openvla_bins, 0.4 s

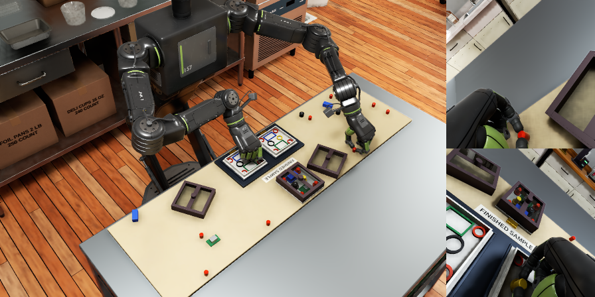R 89 32 1491, -1 70 71, 66 54 -53, 3, tips 18 33 106, 18 58 108, 6 44 65, -11 42 58, -22 41 52. L 461 6 1536, 0 70 72, -66 -54 52, 1, tips 18 -34 106, 19 -57 108, 6 -44 68, -10 -40 60, -21 -40 55. Base. Camera 1122, 0 -70 -72

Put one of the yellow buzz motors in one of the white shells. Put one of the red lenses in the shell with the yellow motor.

128 129 128 128 128 128 16 128 124 129 127 134 130 128 128 128 128 128 128 128 128 128 126 125 125 128 129 129 0 128 128 128 128 128 128 128 128 127 128 127 127 128 127 126 128 128 128
